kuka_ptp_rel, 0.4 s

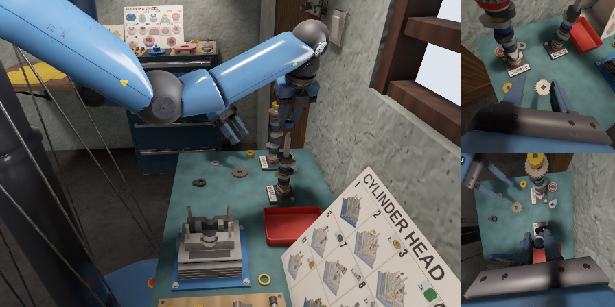R joints -22 38 71 20 -104 109, 593 69 259, -6 33 -94, 99 15 -1, 25. L joints 17 -13 108 33 -69 126, 470 214 126, 56 -36 -74, -54 -84 0, 50. Torso joints 836. Base. Camera 447 -609 589, -1 84 -54, 100 0 -2

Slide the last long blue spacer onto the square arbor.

R: PTP_REL {A1 -0.16, A2 0.97, A3 -3.22, A4 -0.54, A5 2.27, A6 -0.17}
R: GRIP(0.3)
L: PTP_REL {A1 0.09, A2 0.20, A3 -0.30, A4 0.07, A5 -0.03, A6 -0.09}
